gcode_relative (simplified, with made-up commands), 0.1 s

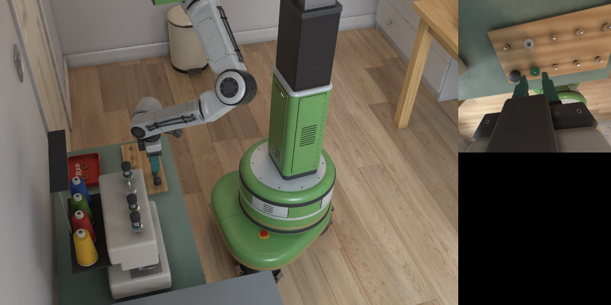R 494 114 789, 0 0 -100, -8 -100 0, 31. Base. Camera 709 1486 2128, -24 -69 -69, -94 33 0

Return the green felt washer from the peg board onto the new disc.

G91 G1 X-0.4 Y0.0 Z-3.4
